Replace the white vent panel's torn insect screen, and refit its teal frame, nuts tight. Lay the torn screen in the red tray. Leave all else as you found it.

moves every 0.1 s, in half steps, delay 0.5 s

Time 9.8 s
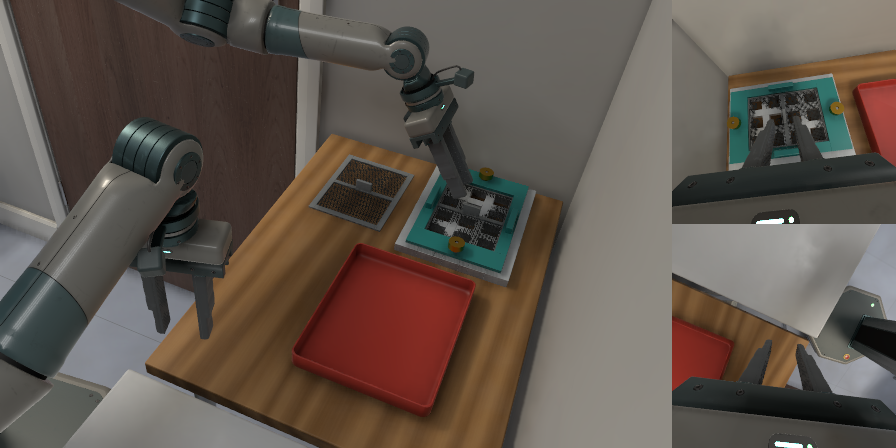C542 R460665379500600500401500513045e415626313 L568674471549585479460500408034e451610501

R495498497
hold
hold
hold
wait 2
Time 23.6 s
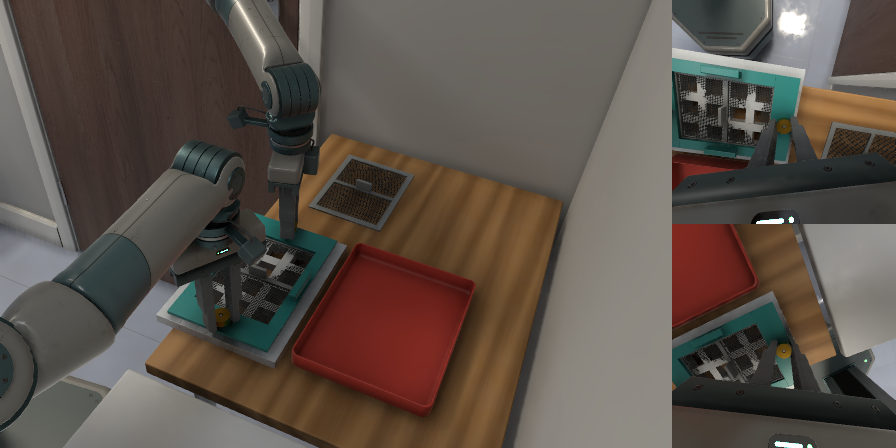C542 R468684399500600500431500428025e429613323 L490684450500600500490500599025e447595520

R497498497500360500500 L498498500500358500500
R497498497500360500500 L498498500500358500500
R497498495500358500500 L498498500500358500500
R497498495500358500500 L498498500500358500500
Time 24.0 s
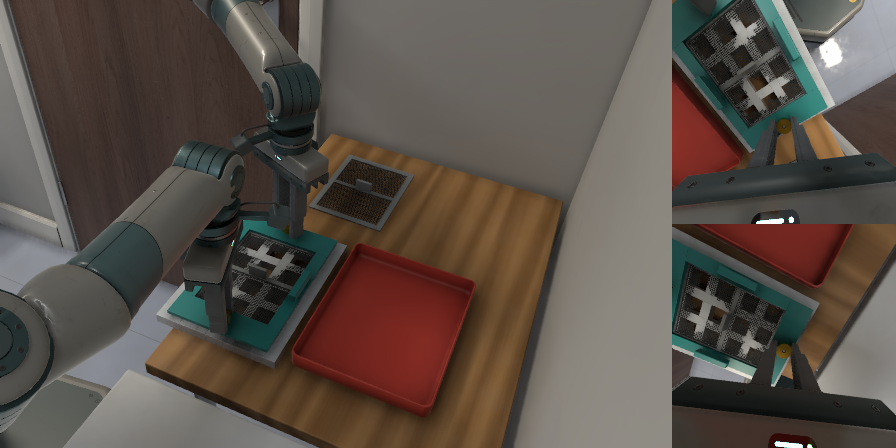C542 R468684399500600500511500401025e435604321 L490684450500600500418500557025e444599519

R497498495498358500500 L498498500500358500500
R497496495498358500500 L498498500500358500500
R499498496498358500500 L498498500500360500500
R499498496498358500500 L498498500500360500500
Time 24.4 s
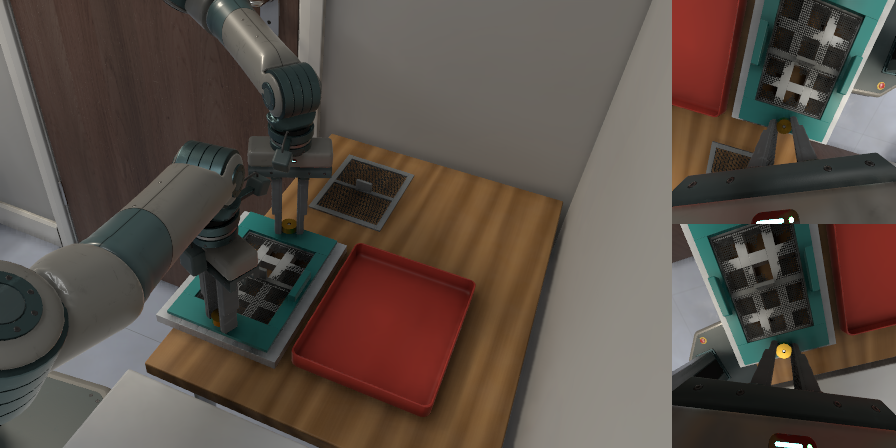C542 R468684399500600500582500443025e440596321 L490684450500600500404500474025e441605518

R499498496498358500500 L498498500500358500500
R499496496500360500500 L500498498500358500500
R497496497500360500500 L500498498500358500500
R497496497500358500500 L500498498500358500500e476544469
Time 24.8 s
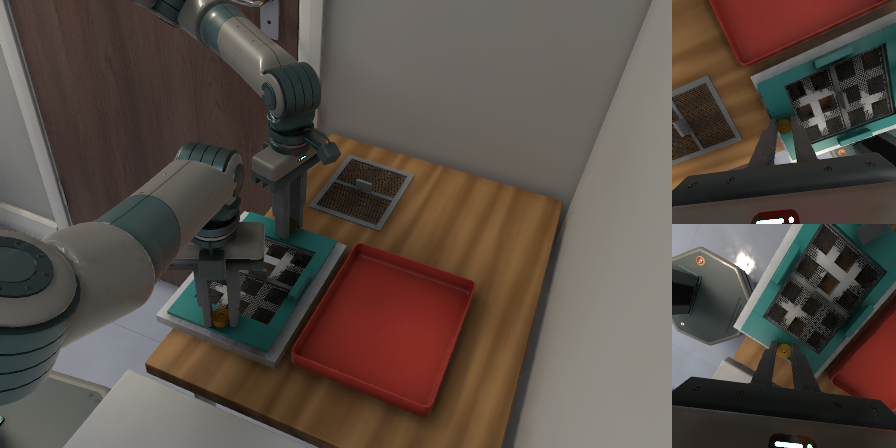C542 R468684399500600501596500526025e443589322 L490684450500600500458500409025e437611516

R498496499500358500500 L498498500500358500500
R498496499500358500500 L498498500500358500500
R498496499500358500500 L498498499500358500500
R498496499500366500500 L498498499500366500500
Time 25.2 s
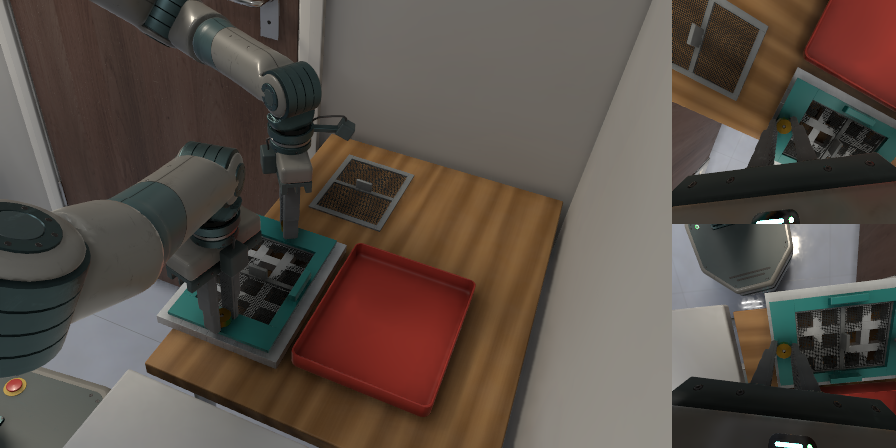C542 R468684399500600500543500590025e445583323 L490684450500600500541500409025e432619512

R498496499500406500500 L498498499500406500500
R498498499500452500500
hold
hold
